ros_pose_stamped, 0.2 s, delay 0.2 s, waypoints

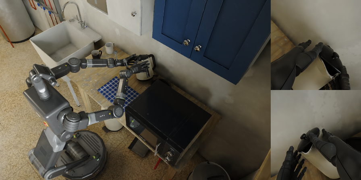R 753 -83 1036, 55 64 -54, 79 -61 8, 51, tips 68 88 87, 33 149 90, 5 158 96, -23 149 92, -49 124 82. L 774 -68 1031, 37 -93 0, -87 -34 35, 48, tips 69 -87 86, 34 -145 95, 5 -157 97, -23 -147 95, -50 -124 82. Camera -132 -910 2261, 44 42 -80, 68 -73 0
right_pose: {position: {x: 0.7534, y: -0.0830, z: 1.0364}, orientation: {x: -0.779, y: -0.403, z: -0.447, w: 0.177}}
right_gripper: {position: 0.0507}
right_thumb: {thumb_x: 0.0684, thumb_y: 0.0875, thumb_z: 0.0868}
right_index: {index_x: 0.0326, index_y: 0.1486, index_z: 0.0896}
right_middle: {middle_x: 0.0055, middle_y: 0.1578, middle_z: 0.0963}
right_ring: {ring_x: -0.0230, ring_y: 0.1488, ring_z: 0.0920}
right_little: {little_x: -0.0494, little_y: 0.1239, little_z: 0.0819}
left_pose: {position: {x: 0.7744, y: -0.0679, z: 1.0310}, orientation: {x: 0.645, y: -0.287, z: 0.506, w: 0.496}}
left_gripper: {position: 0.0484}
left_thumb: {thumb_x: 0.0687, thumb_y: -0.0874, thumb_z: 0.0864}
left_index: {index_x: 0.0342, index_y: -0.1449, index_z: 0.0948}
left_middle: {middle_x: 0.0055, middle_y: -0.1569, middle_z: 0.0972}
left_ring: {ring_x: -0.0229, ring_y: -0.1470, ring_z: 0.0948}
left_little: {little_x: -0.0496, little_y: -0.1237, little_z: 0.0819}

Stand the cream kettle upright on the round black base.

right_pose: {position: {x: 0.7663, y: -0.0842, z: 1.0337}, orientation: {x: -0.787, y: -0.389, z: -0.428, w: 0.214}}
right_gripper: {position: 0.0494}
right_thumb: {thumb_x: 0.0692, thumb_y: 0.0872, thumb_z: 0.0869}
right_index: {index_x: 0.0343, index_y: 0.1494, index_z: 0.0866}
right_middle: {middle_x: 0.0055, middle_y: 0.1568, middle_z: 0.0984}
right_ring: {ring_x: -0.0229, ring_y: 0.1475, ring_z: 0.0943}
right_little: {little_x: -0.0494, little_y: 0.1241, little_z: 0.0814}
left_pose: {position: {x: 0.7705, y: -0.0877, z: 1.0347}, orientation: {x: 0.612, y: -0.257, z: 0.517, w: 0.541}}
left_gripper: {position: 0.0480}
left_index: {index_x: 0.0341, index_y: -0.1461, index_z: 0.0927}
left_middle: {middle_x: 0.0050, middle_y: -0.1571, middle_z: 0.0973}
left_ring: {ring_x: -0.0231, ring_y: -0.1486, ring_z: 0.0930}
left_little: {little_x: -0.0496, little_y: -0.1243, little_z: 0.0823}
